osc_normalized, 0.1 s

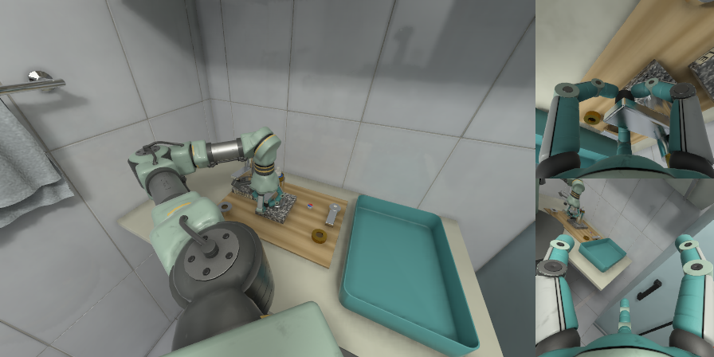R 301 -285 405, 34 94 -7, 94 -33 7, 142, tips 0 -82 147, 71 41 147, -71 41 147. L 188 569 100, 0 0 -100, -46 89 0, 21, tips 0 18 132, 15 -9 132, -16 -10 132. Base. Head 72 35. Camera 42 92 576, 25 77 -58, 95 -31 1

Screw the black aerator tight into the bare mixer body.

[0.000, 0.000, 0.000, 0.000, 0.000, 0.000, -1.00, 0.000, 0.000, 0.000, 0.000, 0.000, 0.000, 0.000, 0.000, 0.000, 0.000, 0.000, 0.000, 0.000, 0.000, 0.000, 0.92, 0.000, 0.000, 0.000, 0.000, 0.000, 0.000, 0.001, 0.006, -0.006, 0.000, 0.000, 0.000, 0.000, 0.000]
